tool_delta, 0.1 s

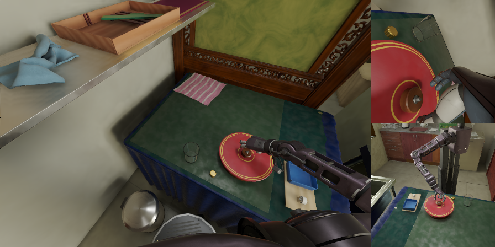R 308 606 326, 19 92 34, -88 0 48, 58, tips 12 4 104, 20 74 105, 5 75 105, -9 34 55, -18 33 50. Base. Camera 725, 0 78 62, 100 0 0

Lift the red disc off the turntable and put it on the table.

R512502526500500500500t501501500i500500500m500500500l500500500
